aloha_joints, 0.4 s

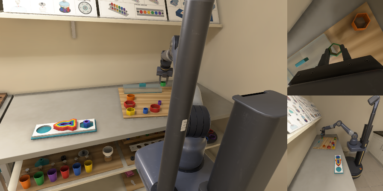R joints 20 60 45 -4 56 9, 703 -249 85, 28 -16 -95, -47 -88 1, 37. Torso joints 514. Base. Camera -360 388 558, 82 -37 -44, -38 -92 7
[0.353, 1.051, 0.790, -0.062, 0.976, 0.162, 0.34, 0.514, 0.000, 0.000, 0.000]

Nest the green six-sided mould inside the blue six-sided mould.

[0.220, 0.832, 1.181, -0.010, 0.854, -0.018, 0.25, 0.514, 0.000, 0.000, 0.000]
